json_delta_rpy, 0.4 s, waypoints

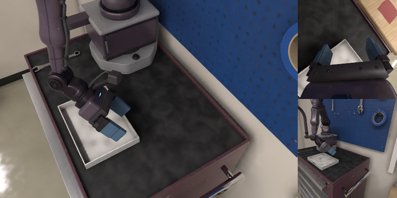R 329 -171 1048, 59 50 -63, 79 -50 35, 94. Camera 690 -290 1614, -54 30 -79, 50 86 -1

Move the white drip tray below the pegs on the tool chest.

{"arm": {"position": {"x": -35.1, "y": -81.0, "z": -16.1}, "rotation": {"roll": 7.1, "pitch": 13.3, "yaw": -37.7}}}
